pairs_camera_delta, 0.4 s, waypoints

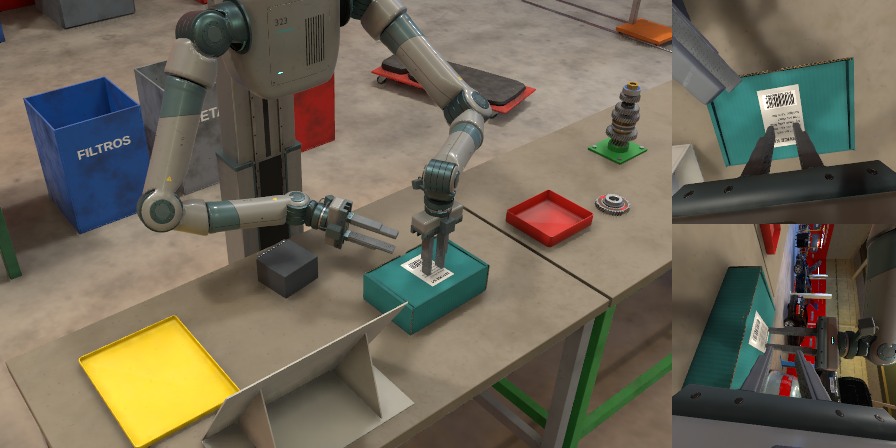R 137 43 1866, 93 32 -19, 11 -72 -68, 40. L 241 104 1867, 1 82 57, 78 -36 51, 34. Base. Camera 1266, -1 -82 -57

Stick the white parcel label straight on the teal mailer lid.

R: position x=-44 y=+13 z=-98 rotation rx=+0.1 ry=+0.0 rz=+0.0 | L: position x=-13 y=+1 z=+23 rotation rx=+0.1 ry=-0.1 rz=+0.1
